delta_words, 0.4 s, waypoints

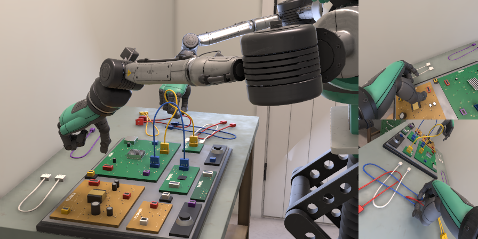R 2 489 1447, 0 100 0, -43 0 -90, 4, tips 18 33 107, 19 60 108, 6 44 74, -10 40 66, -21 39 60. L -183 393 984, 6 93 36, 98 1 -20, 32, tips 15 -14 124, 15 -79 125, 6 -44 74, -10 -40 66, -21 -39 59. Base. Camera 514, 0 32 95, 100 0 0

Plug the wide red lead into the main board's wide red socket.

R down 1 tipaway 0 close 4t500505500i500495500m500500500r500500500l500500500 L open 1t500500500i500500500m500500500r500499500l501500500 B500500500
